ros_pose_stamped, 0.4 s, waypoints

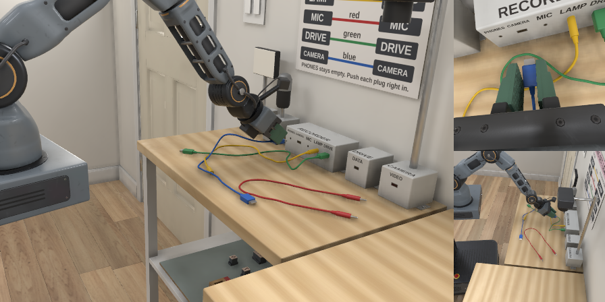R 655 -154 875, 76 -14 -64, -23 -97 -7, 19. Base. Camera -178 -873 1207, 64 69 -33, 74 -67 3
pose: {position: {x: 0.6545, y: -0.1536, z: 0.8750}, orientation: {x: 0.897, y: -0.120, z: 0.426, w: 0.018}}
gripper: {position: 0.0188}
base: {forward: 0.0000, left: 0.0000, turn_left: 0.000}

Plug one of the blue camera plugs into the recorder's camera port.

pose: {position: {x: 0.6875, y: -0.1546, z: 0.8588}, orientation: {x: 0.885, y: -0.084, z: 0.456, w: 0.035}}
gripper: {position: 0.0000}
base: {forward: 0.0002, left: 0.0000, turn_left: 0.000}
